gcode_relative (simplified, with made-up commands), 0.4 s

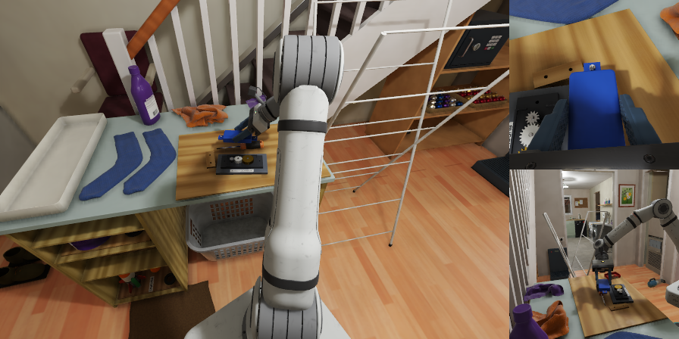R 591 -200 86, 44 62 -65, 82 -57 0, 52. Camera -7 106 567, 60 -38 -70, -53 -85 0

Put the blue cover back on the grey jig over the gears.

G91 G1 X-77.6 Y18.5 Z-7.1 A0.0 B0.0 C0.0 S49.7
